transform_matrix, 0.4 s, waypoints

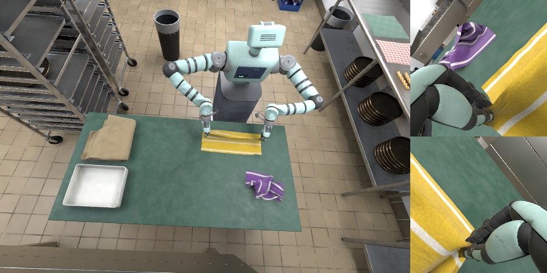R 494 -284 66, 6 1 -100, 100 2 6, 0, tips 12 32 105, 18 43 106, 4 41 106. L 521 85 66, 6 0 -100, -100 7 -6, 0, tips 12 -32 105, 18 -43 106, 5 -42 105. Base. Camera 1022 -376 1147, -43 7 -90, 2 100 7
right matrix: -0.019 0.998 0.059 0.494 1.000 0.019 0.005 -0.284 0.004 0.059 -0.998 0.066; gripper: 0.000; thumb: 0.012 0.032 0.105; index: 0.018 0.043 0.106; middle: 0.004 0.041 0.106
left matrix: -0.073 -0.995 0.061 0.521 -0.997 0.073 0.003 0.085 -0.008 -0.060 -0.998 0.066; gripper: 0.000; thumb: 0.012 -0.032 0.105; index: 0.018 -0.043 0.106; middle: 0.005 -0.042 0.105
base: 0.000 0.000 0.000

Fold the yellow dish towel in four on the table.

right matrix: -0.019 0.992 0.124 0.512 1.000 0.018 0.005 -0.288 0.003 0.124 -0.992 0.050; thumb: 0.015 0.056 0.096; index: 0.016 0.027 0.098; middle: 0.004 0.034 0.102
left matrix: -0.072 -0.989 0.130 0.542 -0.997 0.072 -0.003 0.082 -0.006 -0.130 -0.991 0.051; thumb: 0.015 -0.053 0.096; index: 0.016 -0.028 0.099; middle: 0.004 -0.036 0.102
base: 0.000 0.000 0.001
